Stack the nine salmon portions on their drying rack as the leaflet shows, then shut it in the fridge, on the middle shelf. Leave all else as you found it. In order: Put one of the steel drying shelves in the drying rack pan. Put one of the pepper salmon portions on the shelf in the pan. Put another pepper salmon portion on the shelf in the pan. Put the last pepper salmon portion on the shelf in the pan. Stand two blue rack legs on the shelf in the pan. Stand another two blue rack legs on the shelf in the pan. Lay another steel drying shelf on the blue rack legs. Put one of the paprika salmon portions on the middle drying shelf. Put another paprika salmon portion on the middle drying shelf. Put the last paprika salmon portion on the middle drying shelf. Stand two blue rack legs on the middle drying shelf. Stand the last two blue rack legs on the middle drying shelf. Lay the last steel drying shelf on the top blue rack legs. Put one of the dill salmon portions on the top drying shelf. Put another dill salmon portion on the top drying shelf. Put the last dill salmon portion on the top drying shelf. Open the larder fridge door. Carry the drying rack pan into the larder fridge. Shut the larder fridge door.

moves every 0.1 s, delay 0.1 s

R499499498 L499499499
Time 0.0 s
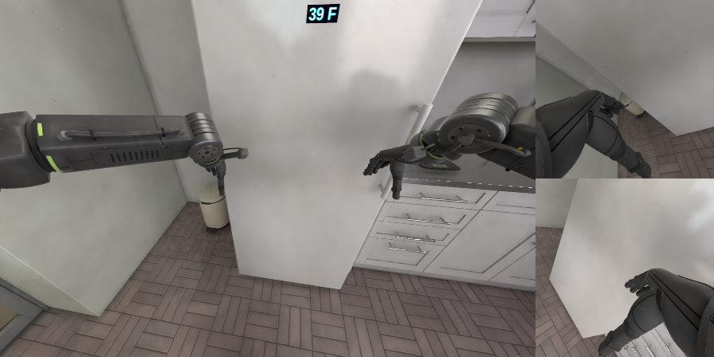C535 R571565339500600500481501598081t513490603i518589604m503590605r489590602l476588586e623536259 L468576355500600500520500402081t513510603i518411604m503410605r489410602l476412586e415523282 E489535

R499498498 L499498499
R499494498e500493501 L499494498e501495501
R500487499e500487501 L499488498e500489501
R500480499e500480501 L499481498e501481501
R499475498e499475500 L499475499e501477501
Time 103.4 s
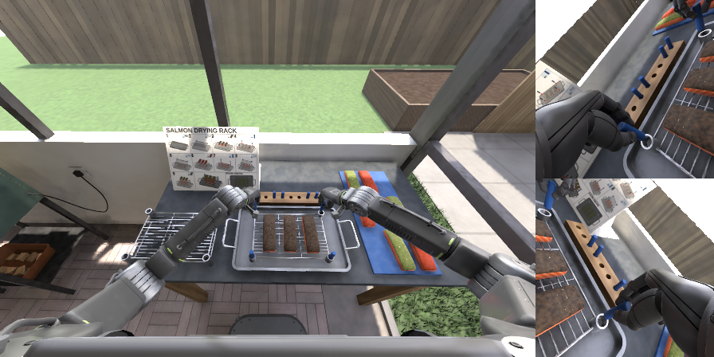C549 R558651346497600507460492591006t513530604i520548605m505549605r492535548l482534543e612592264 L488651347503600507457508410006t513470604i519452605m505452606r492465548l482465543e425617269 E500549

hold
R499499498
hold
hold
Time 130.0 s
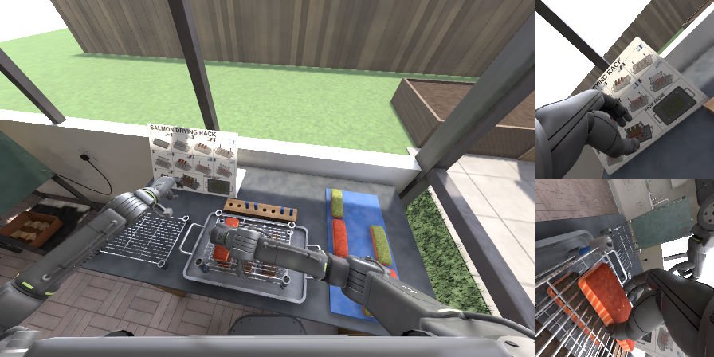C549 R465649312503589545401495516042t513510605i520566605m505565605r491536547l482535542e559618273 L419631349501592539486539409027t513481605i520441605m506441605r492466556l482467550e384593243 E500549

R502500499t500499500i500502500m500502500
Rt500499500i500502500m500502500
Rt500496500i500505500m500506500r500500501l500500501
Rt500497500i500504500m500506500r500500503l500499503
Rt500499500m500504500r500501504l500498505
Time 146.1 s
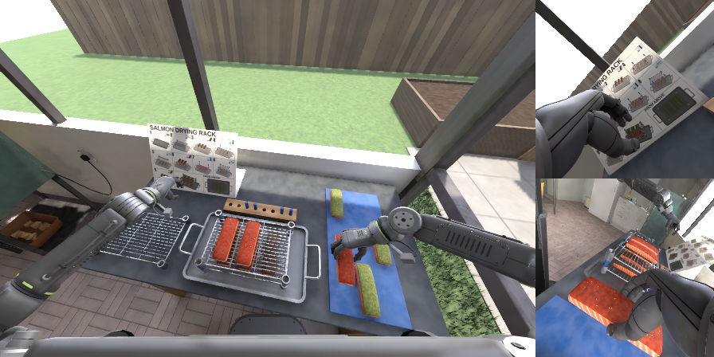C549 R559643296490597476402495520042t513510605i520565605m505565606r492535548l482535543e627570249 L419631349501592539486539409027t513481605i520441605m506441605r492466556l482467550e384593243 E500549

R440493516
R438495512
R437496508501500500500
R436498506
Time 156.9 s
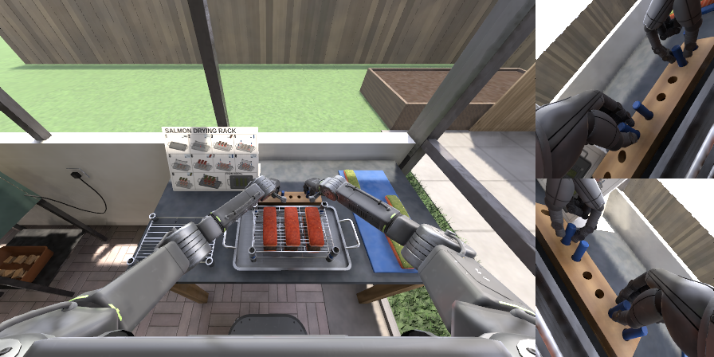C549 R548663369497600507466493594009t513528605i520550606m506550606r492534556l482533550e591598282 L509663369502600507465508406009t513472605i520452606m505450606r492466556l482467550e452607288 E500549

Rt501514496i499498498m499494498r500500498l500500498 Lt500494499i499502499m500503499
Rt501516496i499497498m499493498 Lt501489497i499503498m500505498r500500498l500500498
R500496499t501513496i499495498r500500497l501500498 L499496499m500505499
R500480499m500493497l501501498 L499479499t501490497i499504498m500505498r500500497l501500498
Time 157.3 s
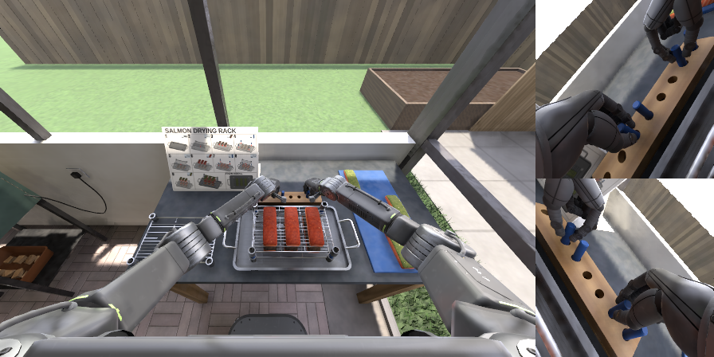C549 R548664369497600507466493594007t513531604i520550605m505549606r492534554l482533549e591598282 L509664369502600507465508406007t513472604i520455605m505450605r492466555l482467549e452607288 E500549

R499461499i499494498r500500498 L499461499t501489497i498505498m499507498l501500498
R499447499r500500498l500500498e518480503 L499447499m499507497r500500498e485490509
R499443498t501513495i498493498m500492496r500500498l500500498 L499444497t501488496r500500498l500500498
R500445494500499500500t501515495i498492498m499491496r500500498 L498446494499501500500t501486496i499506498m500507497r500500498l500500498
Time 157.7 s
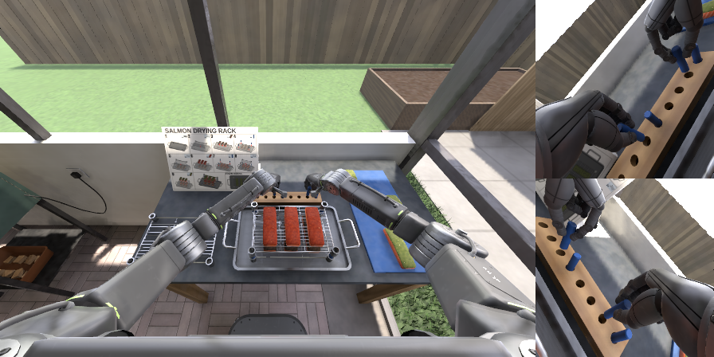C549 R548653369497600507466492594006t513531605i520550605m505549606r492534552l482534546e595595282 L509653370503600508466508406006t513471604i519455605m505450605r492467552l483467547e448606289 E500549

R501451489500497500500r500500498l500500498 L496452489499503500500t501485495m500508497r500500498
R503464475500494500500r500500498 L491465475500507500500m500508496r500500498l500499498
R506478460500490500500t501516494m500492496r500501498l500501498 L487478460500510500500r500499498
R508490447499486500500 L483490447500513500500
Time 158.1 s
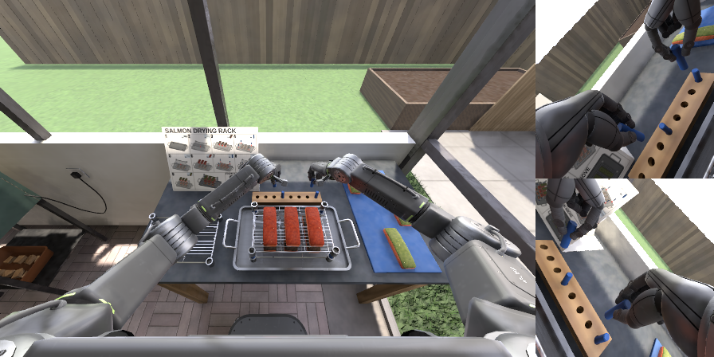C549 R548636366497600507464492593006t513531605i520550605m504548605r492534549l482534544e602588280 L508636366503600507462508408005t513470605i520455605m505450606r492467550l482467545e442604290 E500549

R509496441499484500500 L481497440499515500500
R509499438499484500500 L480500438499516500500e454508474
R509500438499484500500r499501499 L480501438499516500500r500499499l500499499
R509500438499484501500 L480501438499516500500
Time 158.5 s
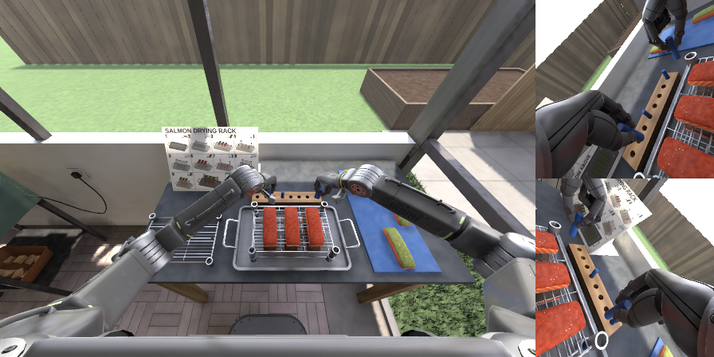C549 R551634347497600507448492585006t513531605i520550606m505548605r492535548l482535543e614584269 L502633347504600508448509415005t513470605i520455605m505450605r492466549l482466544e427608282 E500549

R509500438499484501500 L480501437498516500500
R509500438499484500500 L480501437498517500500
R509500438499483500500 L481500437498517500500m499509496r499499499
R508501439499484500500 L481501439499516500500
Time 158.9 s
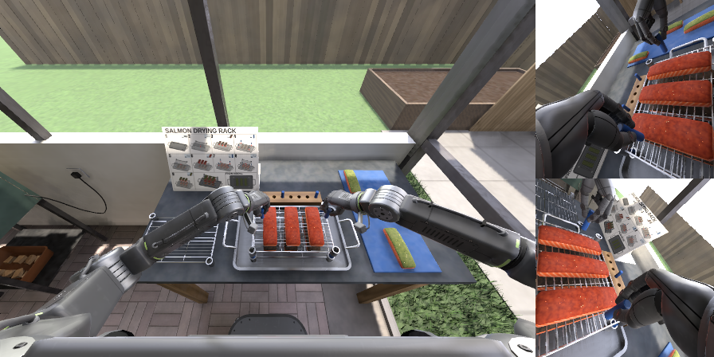C549 R555634326495600506433492574006t513531605i520550606m505548605r491535547l482535543e624574255 L495633326505600507433508427005t513470605i520455605m505450605r492465548l482465543e412608272 E500549

R508502443499485500500t500515495i498492497r500501500 L482503443499515500500
R506507455499488500500 L486508455499512500500
R504512469499491500500 L490512468499508500500
R502511483 L494511482
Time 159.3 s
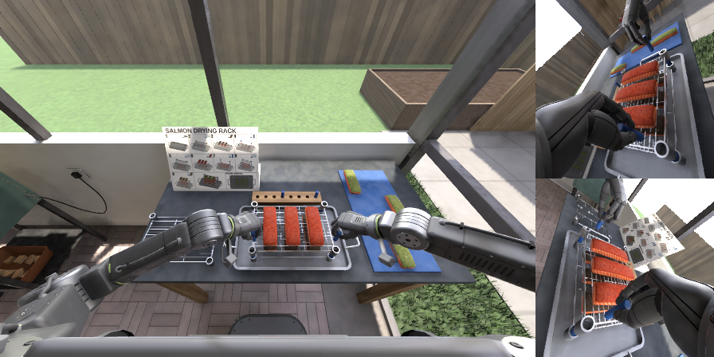C549 R558634307494600505421492561006t513530605i519550605m505548605r491536547l482535543e629563245 L489634307506600506421508440005t513470605i520455605m505450605r491464547l482465543e400605262 E500549

L497506492499502500500t499490497i499503499m500507497
Lr500499500
hold
hold
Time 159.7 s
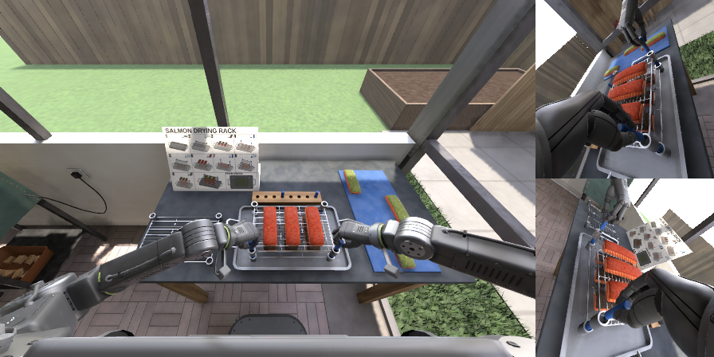C549 R558637303494600504418493557006t513530605i519550605m505548605r491536547l482535543e629562243 L488637302506600504418508443005t512471605i520455605m505450605r491464547l482465543e397604259 E500549

hold
hold
L499500500
hold
hold
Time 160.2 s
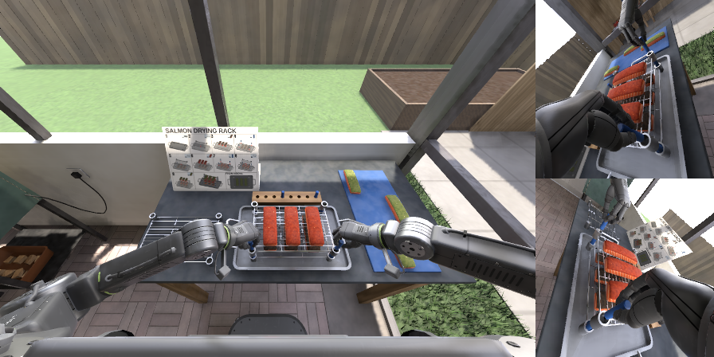C549 R558637302494600504418493557006t513530605i519550605m505548605r491536547l482535543e629562243 L488637302506600504418508443005t512471605i520455605m505450605r491464547l482465543e397604259 E500549

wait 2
R500501498 L498501498
R500503498 L498503496
R501505498 L498505496
R500506498t499515494 L499506497
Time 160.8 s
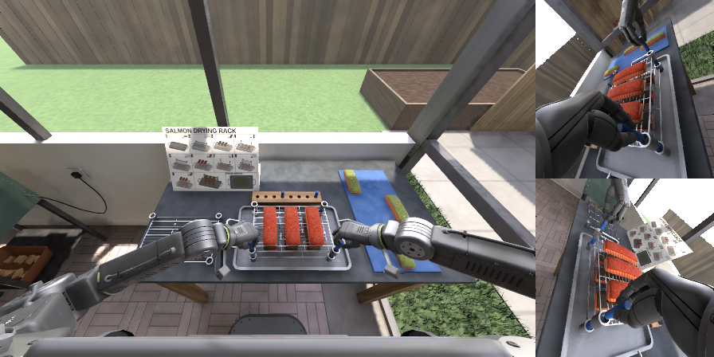C549 R558638302494600504418493557006t513530605i519550605m505548605r491536547l482535543e629563243 L488638302506600504418508443005t512471605i520455605m505450605r491464547l482465543e397604259 E500549

R500506498 L499507498
R499506499 L499507499
R499506499 L499506499
R499506499 L499506499
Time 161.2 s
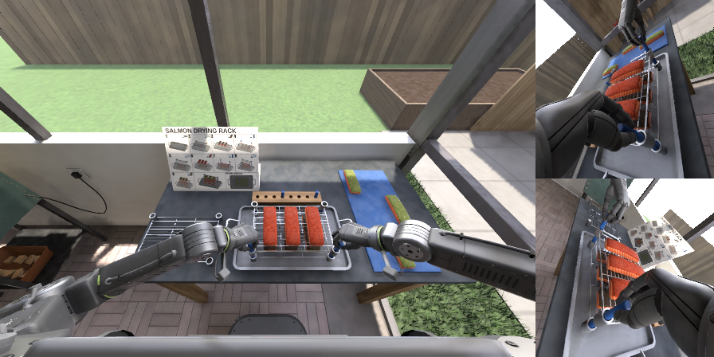C549 R558640302494600504418493557006t512530605i519549605m505548605r491536547l482535543e629564244 L487640302506600504418508443005t512471605i520455605m505450605r491464547l482465543e397605258 E500549

R500506499 L499506499
R500506499 L500507498
R499506499 L500507498
R499506499 L500506499
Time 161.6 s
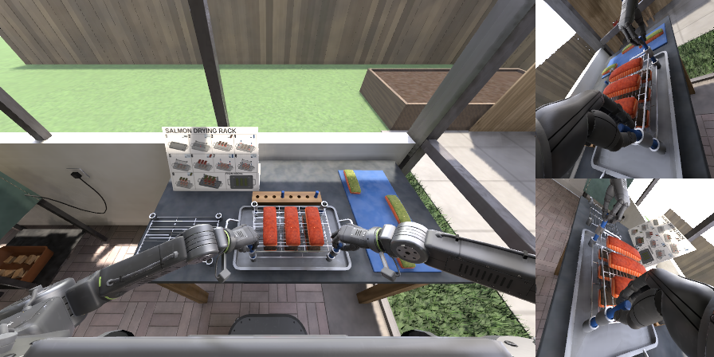C549 R559642302494600504418493557006t512530605i519549605m505549605r491536547l482535543e628565244 L487642302506600504418508443005t512471605i520455605m505450605r491464547l482465543e397605257 E500549

Rt501515495i499493497m500491495 L499503499
hold
R499499499 L499500499t500487495m500508496
hold
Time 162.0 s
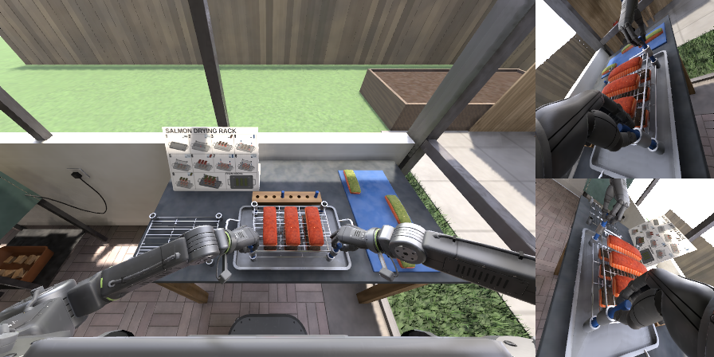C549 R558644302494600504418493557006t512530605i519549605m505548605r491536547l482535543e628566245 L488644302507600505418508443005t512471605i520455605m505450605r491464547l482465543e397605257 E500549

hold
Lt500488496
hold
hold
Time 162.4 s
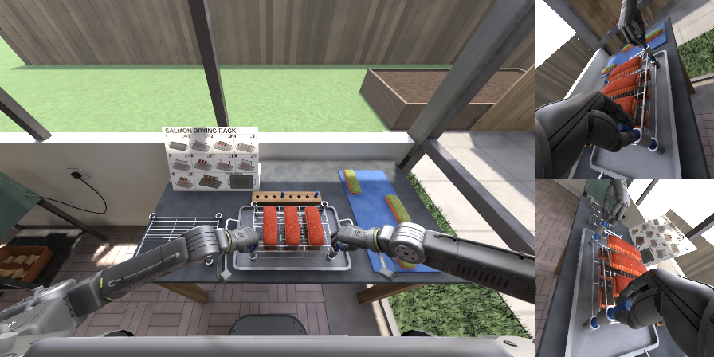C549 R558643302494600504418493557006t512530605i520549605m505548605r491536547l482535543e628566244 L488643302506600504418508443005t512470604i520455605m505450605r491464547l482465543e397605257 E500549

R500500499t500508498i499497499m500495498 Lt500494498i500502499m500504498
Rt500501500i500500501m500499500 L499500499t500499500i500500501m500501500
Rt500499500i500501500m500501500 Lt500501500i500499500m500499500
Rt500499500i500501500m500502500 Lt500502500i500498500m500499500
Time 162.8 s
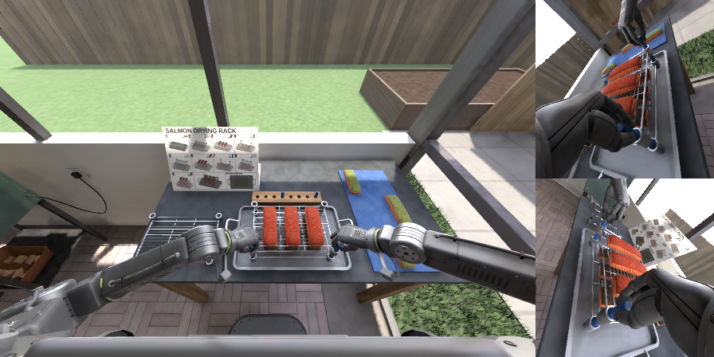C549 R558643302494600504418493557007t512529605i520550605m505549605r491536547l482535543e628566244 L488644302506600504418508443006t512471604i520455605m505450605r491464547l482465543e397605257 E500549

Rt500498499i500502499m500502499 L499500499t500502500i500497500m500498500
Rt500497500i500503500m500503500 Lt500503500i500497500m500497500
Rt500497500i500503500m500503500 Li500497500m500497500
Rt500497500m500502500r500500501l500500501 Li500495500m500499500r500500501l500500501
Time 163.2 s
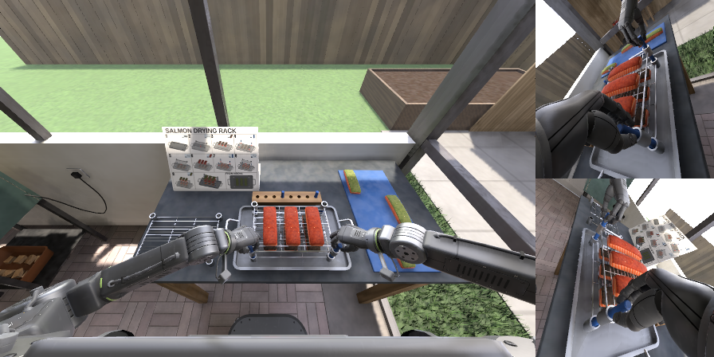C549 R559643302494600504418493557012t512527605i520552605m505551605r491536547l482535543e628566244 L487644302506600504418508443012t512474605i520452606m505447605r491464547l482465543e397605256 E500549

Rt501499500i500500501m500501500r500498503l500499503 Lm500501500r500502505l501502502
Ri500499500r500498505 Lm500501500r500501503l500502504
R499491500t501495500i500504500m500505501r500500504l501499504 L500491500t501504500i500494500m500496500r500502505l500501503
R499475501500501500500i500505500r500500502l500500503 L501475502500499500500t501505500i500494500m500495500r500501504l500500502
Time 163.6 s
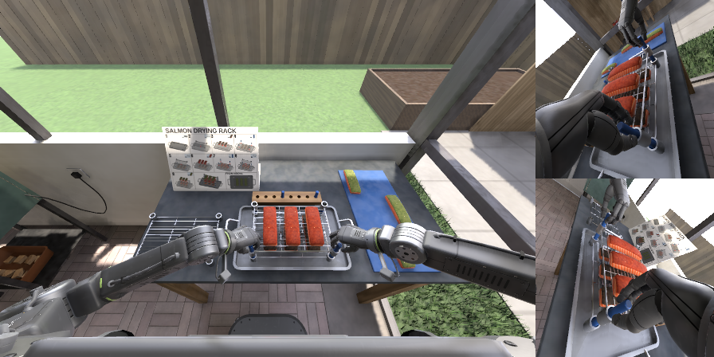C549 R559643302494600504418493557016t512525605i520553606m505553605r491534550l482534545e628566244 L487644302506600504418508443016t512475605i520447606m505446605r491465551l482467545e397605256 E500549

R499468510500503500500i500505500m500504500r500500502 L505468511500497500500r500501504l500499503
R499474524500507500500l500500501 L512473525500493500500r500500502
R498485539500511501500r500500502l500500501 L519485539500489500500t500501500l500500501
R498494550500514501500 L524494549500486500500l500500501
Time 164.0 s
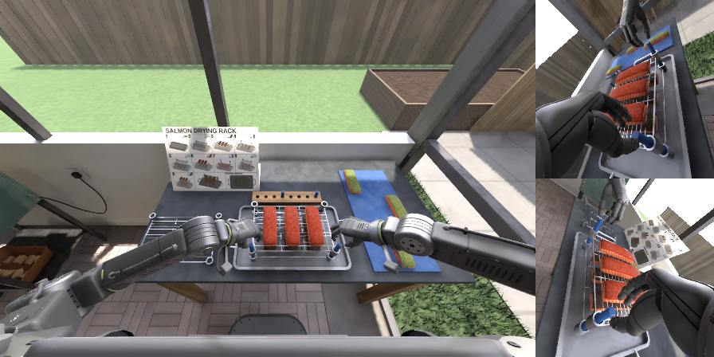C549 R559635306495600504420493560026t513520605i520558605m505558605r491534553l481534548e629563245 L489635306506600505420508440025t513480605i520441606m505442605r492466555l482466549e400605262 E500549

R498498555501516500500 L527498554500485500500
R498500555501516500500r500500501l501500501 L527499556500484500500l501500501
R498500555501516500500 L527499556501484500500
R498499555501517500500r500499501 L527500556501484500500
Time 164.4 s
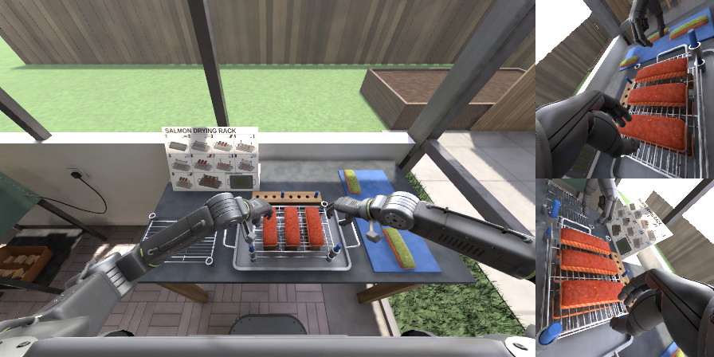C549 R558634324494600504432493573026t513520605i520559605m505558605r491534555l482534549e625572253 L498634324505600504432507427026t513480605i520441606m505441605r492466555l482466549e414610272 E500549

R497499555501517499500l500499500 L527500556501484500500l500501500
R497499556501517499500 L527500556501484500500e548492530
R497502555501516499500 L527502555501484500500e542481534
R498504553501515499500 L526504553502485500500e537472536
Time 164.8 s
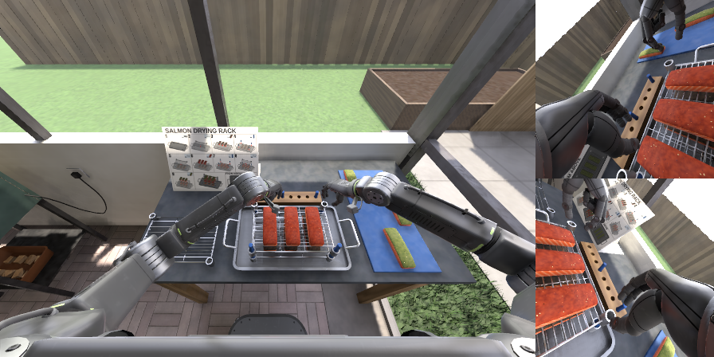C549 R557634344495600505448493585026t513520605i520559605m505558605r491533556l482533550e618582264 L508634344504600505447506415026t513480605i520441606m505441605r492466555l482467550e432609283 E500549

R498511548502513499500 L521511549502486500500e536474529
R498521542502511499500 L516520543502489500500e536483518
R498534533502508499500 L510533534502492500500e534493508
R498545526 L506545525
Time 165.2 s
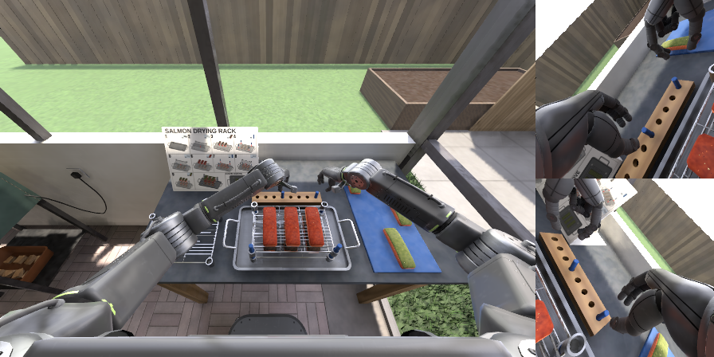C549 R557638361497600506463493593026t513520605i520559605m505558605r491533556l482533550e608588274 L516638362502600505462506408026t513480605i520441606m505441605r492466555l482467550e445601293 E500549

R499543516501502500500 L502543517
R499528508 L499528508
hold
hold
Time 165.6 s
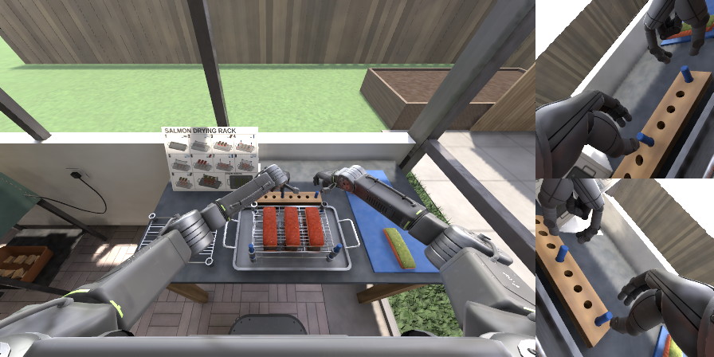C549 R557651369496600507466493594026t513520605i520559605m505558605r491533556l482533550e599594278 L518651369502600506465506406026t513480605i520441606m505441605r492466555l482467550e454601293 E500549

hold
hold
R499510499500500499500 L499511499
R499521499 L500521499
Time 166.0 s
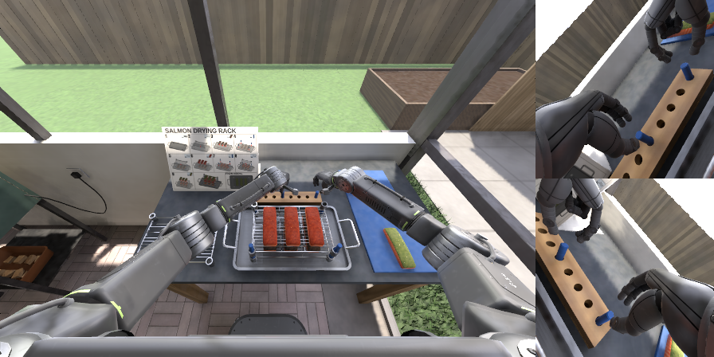C549 R557652369497600507466492594026t513520605i520559605m505558605r491533556l482533550e599594279 L518652369502600507465507407026t513480605i520441606m505441605r492466555l482467550e454601293 E500549

R498529499 L500529498500500499500e511500499
R498529498501500499500 L500529498e511497501
R498520498 L499520499
hold
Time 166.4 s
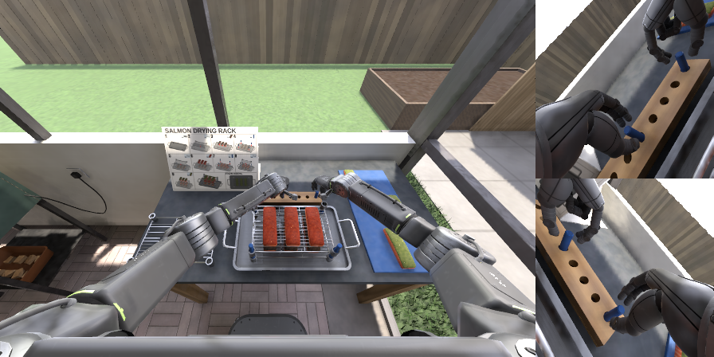C549 R557661369497600507466492594026t513520605i520559605m505558605r491533556l482533550e596597279 L518661369503600507465507407026t513480605i520441606m505441605r492466555l482467550e457601292 E500549

hold
Rt500504500i500497500m500497500 Lt500497500i500504500m500503500
Rt500506500i500495500m500495500 Lt500495500i500506500m500505500
Rt500506500i500495500m500495500 Lt500495500i500506500
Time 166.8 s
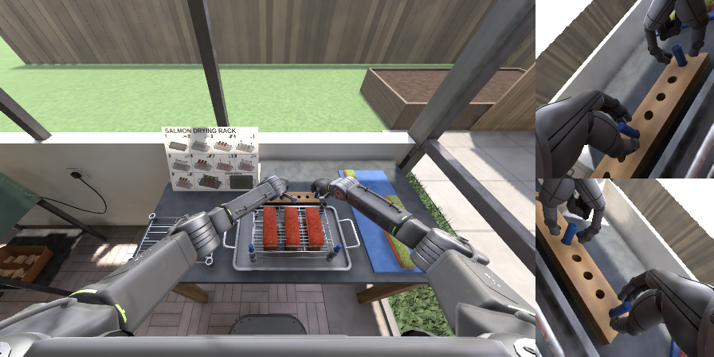C549 R557664369498600508466492594025t513520605i520558605m505558605r491533556l482533550e595598279 L519664369503600507465508407025t513480605i520442606m505442605r492466555l482467550e458601292 E500549

Rt500506500i500495500m500495500 Lt500495500i500506500m500505500
Rt500506500i500495500m500495500 Lt500495500i500506500m500505500
Rt500505500i500495500m500495500 Lt500495500i500506500m500505500
Ri500495500m500497500 Lt500495500i500507500m500505500
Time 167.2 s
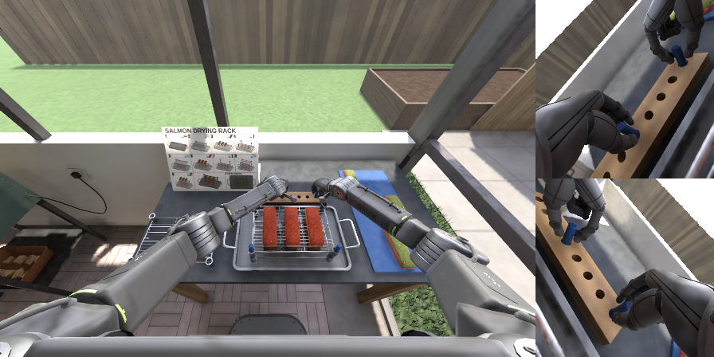C549 R557664369498600508466492594011t513528605i520552605m505551605r491533556l482533550e595598279 L518664369503600507465508407011t513473605i520450606m505449605r492466555l482467550e458601292 E500549

Rt500501500i500494500m500500499 Lt499500500i500507500m501500500
Rt500501499 Lt500494498i499503498m500503498
Rt500509497i499498498m500496498 Lt501488495i498504497m500505497r500500498l500499498
Rt501515495i499497498m500493498r500500498l501501498 Lt502487496l501500498
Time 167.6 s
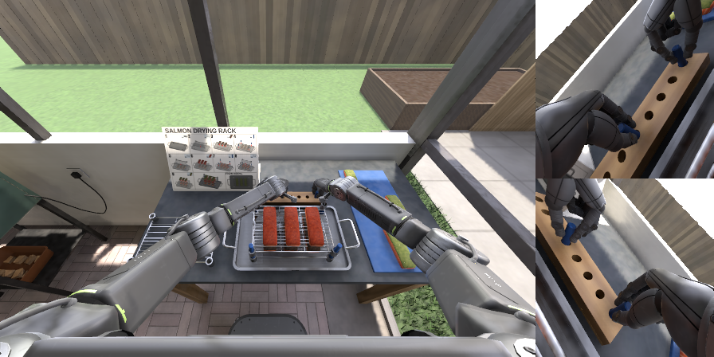C549 R557664369498600508466492594009t513528605i520547606m505551605r491533556l482533550e595598279 L518664369503600507465508407007t512473605i521455606m506450605r492466555l482467550e458601292 E500549

Lr500500497l501499498
R499495499i499496498r500500497 L499495498t501490497m499506498l501499498
R499479499t501512496i499495498m499492497l500500498e507490503 L498479499r500500498
R499460499r500500498 L499460499r500500498l500500498
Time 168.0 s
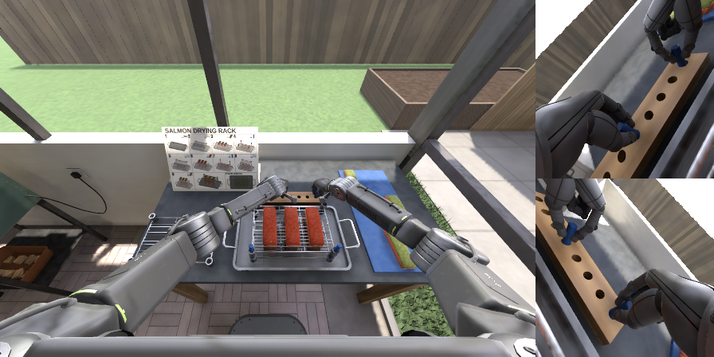C549 R557663369498600508466492594006t513530605i520548605m506551606r492533553l482534548e595598279 L518663369503600507465507406006t513470604i520454605m505450605r492466552l482466547e457601292 E500549

R499447499r500500498l500500498 L499447499
R499442498t501513496r500500498 L498443498t501489496i499505498m500507497r500500498l500500498
R500445495t501515495i499494498m500491496r500500498l500501498 L495446495t501487496i499506498r500500498
R500451492t501516494i498494498r500500498 L490451492500501500500t501486495m500508496r500499498l500499498e478489509
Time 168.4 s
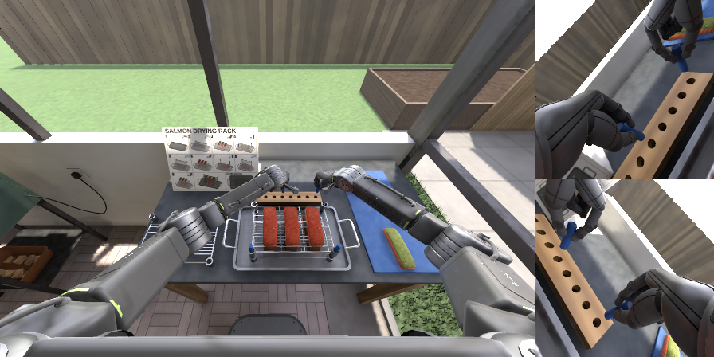C549 R557648369498600508466492594005t513530605i520547605m505550606r492533551l482534546e600592279 L518648369503600507465508406005t513470604i520454605m505450605r492466550l482466545e451599295 E500549

R500465483499498500500r500501498l500501498 L477465483500502500500i498507498r500499498
R499479474499497500500m500490496 L464479474500503500500
R500491466499496500500r500501499 L454491466499503500500r500499499
R500496463500496500500 L449497462499504500500
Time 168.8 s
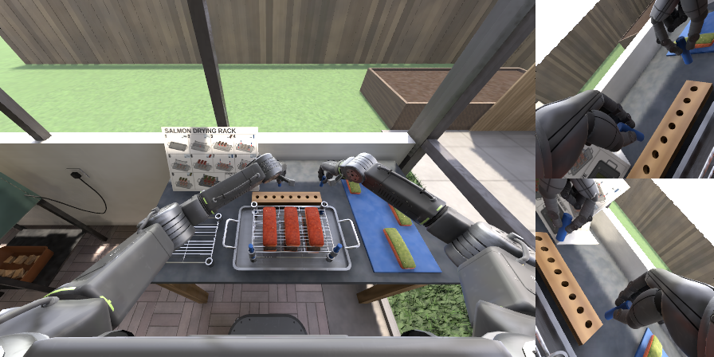C549 R557635364498600508465492593005t513531605i519547605m505550606r492534549l482535543e606587276 L512634365503600508464509407005t513470604i520454606m505450605r492465548l482465543e440598295 E500549

R501499462500495500500 L449500461499504500500
R501501464500496500500r500501499 L452502463499504500500
R501507471499496500500 L462508471499503500500
R500512479 L473512480
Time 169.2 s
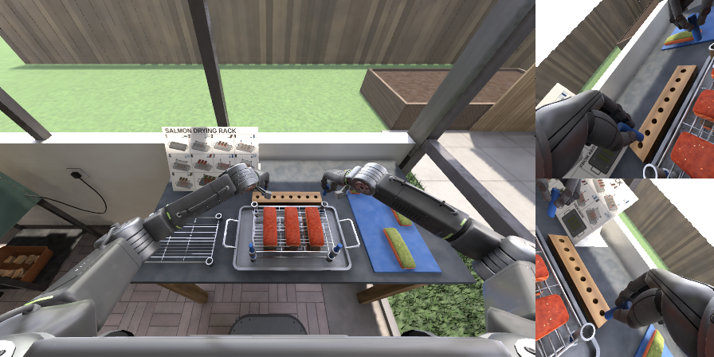C549 R558634352498600508460492591005t513531605i519547605m505550606r492535548l482535543e614585268 L495634352504600508460509409005t513470604i520454606m505450605r492465547l482465543e420601287 E500549

R500511489t500513496m500491496r500501499 L485511489499501500500e485498491
Rt500510496i499496498m500492496 Lt500489496i499505498m500507497r499499499e493497498
Lt500491497i499504498m500506497
hold
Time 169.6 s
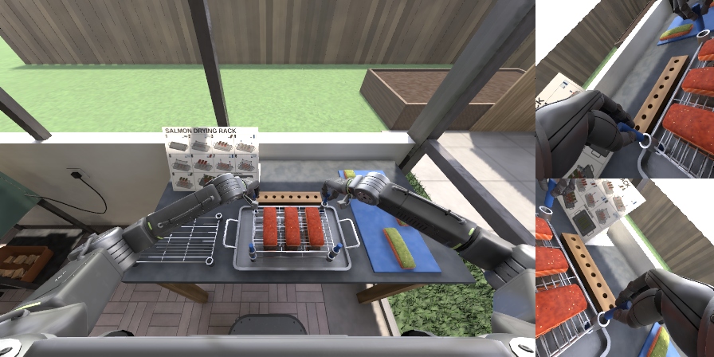C549 R558637347498600507458493591006t513530605i519547605m505550606r492536547l482535543e615585265 L488637347504600507458508410005t513470604i520454606m505450605r492464547l482465543e413601282 E500549

Rt500512496i500497499
R500499498 L499500498
R500501498 L499501497
R501503497 L500503496
